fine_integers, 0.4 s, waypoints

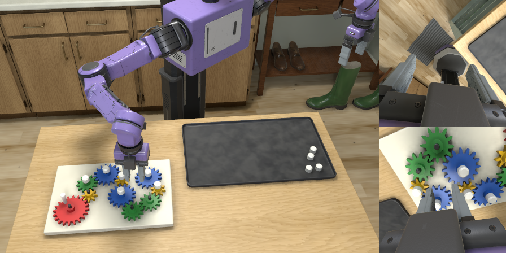R 389 -620 975, 1 -1 -100, -70 -71 1, 33. L 556 211 1125, 0 0 -100, 0 -100 0, 94. Base. Camera 1094 -1007 1912, -55 48 -68, 66 75 -1
38940,-61979,97469,28961,-11894,182,3269,55591,21125,112482,-31411,-2,-1,9400,0,0,0

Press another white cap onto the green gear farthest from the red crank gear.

45226,-47107,97777,28891,-11873,650,3269,55611,21107,112474,-31415,0,-3,9400,2,1,3
